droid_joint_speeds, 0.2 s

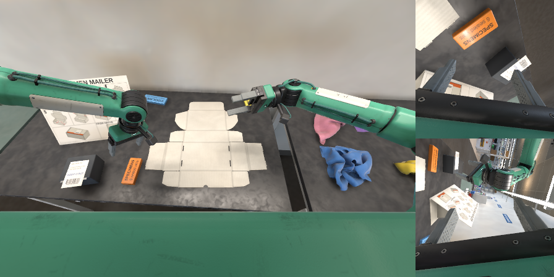R joints 72 52 -86 102 -13 53 -27, 520 -85 1121, -24 97 -8, -35 -1 94, 90. L joints 106 46 -126 123 85 -91 -59, 440 304 992, -11 45 -89, -69 61 39, 90. Torso joints 719. Base. Head 0 55. Camera 128 -1 1499, 57 0 -82, 0 -100 0

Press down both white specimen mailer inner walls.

[-0.06, 0.20, -0.25, 0.35, 0.32, -1.09, 0.85, 0.18, -0.25, -0.24, -0.01, 0.19, -1.22, 0.46, 0.44, 0.18, -0.007, 0.000, 0.000, 0.00, 0.00, 0.00]
